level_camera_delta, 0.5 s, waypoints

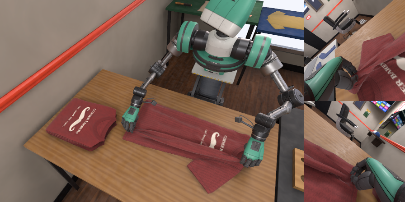R -139 925 622, -9 97 -21, -44 -23 -87, 0, tips 18 48 120, 23 62 126, 4 58 124, -12 54 122, -28 57 109. L 414 876 406, 1 100 2, 44 -2 90, 0, tips 17 -45 121, 20 -62 125, 5 -60 125, -13 -55 122, -28 -57 109. Base. Camera 1746, -2 74 67, 100 3 0

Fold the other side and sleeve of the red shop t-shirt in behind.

R491500476519500491500t501522487i497479492m500493496r500501500l500501500 L500500500500500500499t502476487i499520492m500508497r500500500l500500500 B500500500
